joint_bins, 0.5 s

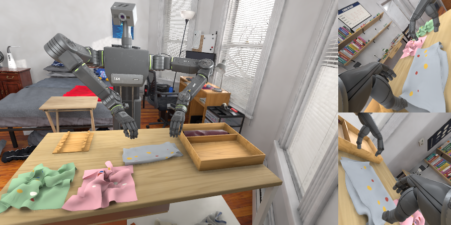R joints 107 17 -141 112 3 -43 122, 516 4 94, 27 14 -95, 78 55 31, 55, tips 13 5 104, 18 73 105, 3 73 105, -10 74 102, -24 75 92. L joints 96 64 -128 116 8 -23 80, 521 212 93, 29 -11 -95, -81 50 -30, 56, tips 13 -5 104, 17 -73 105, 3 -74 105, -11 -74 103, -23 -76 91. Torso joints 726. Base. Camera 1227 -29 499, -89 26 -37, 25 96 8

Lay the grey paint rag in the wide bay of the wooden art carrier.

139 130 126 113 117 189 115 176 128 128 128 128 128 128 128 128 128 128 128 128 128 128 128 172 88 75 90 156 200 113 177 128 128 128 128 128 128 128 128 128 128 128 128 128 128 128 128 128 128 128
